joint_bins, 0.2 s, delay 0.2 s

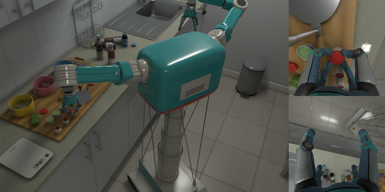R joints 81 88 -56 120 111 -100 -37, 361 -345 300, 0 0 -100, 0 100 0, 126, tips 0 -73 123, 72 0 123, 0 72 123, -72 0 123. L joints 30 110 -68 119 -91 48 -83, 263 533 45, 1 1 -100, -26 -96 -1, 29, tips 0 21 122, 21 0 121, 0 -22 122, -22 0 121. Torso joints 521. Base. Camera -914 826 1167, 63 -42 -66, -53 -84 2

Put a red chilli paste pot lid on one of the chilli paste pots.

128 128 128 128 128 128 128 255 128 128 128 128 128 128 128 128 128 128 128 128 129 130 129 130 130 130 128 31 128 132 131 133 128 134 128 123 134 123 128 133 128 128 128 128
